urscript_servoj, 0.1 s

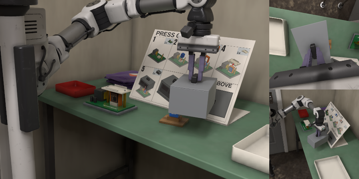R joints -12 112 76 98 66 99 74, 597 -319 176, 0 -1 -100, -25 97 0, 15. Torso joints 505. Base. Camera -283 -717 394, 79 55 -27, 58 -81 4
servoj([-0.2097, 1.9487, 1.3305, 1.7153, 1.1522, 1.7320, 1.2988])
rq_move(219)
set_torso([0.505])
set_base([0.000, 0.000, 0.0000])

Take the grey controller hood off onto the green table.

servoj([-0.1031, 1.9005, 1.3899, 1.6692, 1.2221, 1.6975, 1.4140])
rq_move(255)
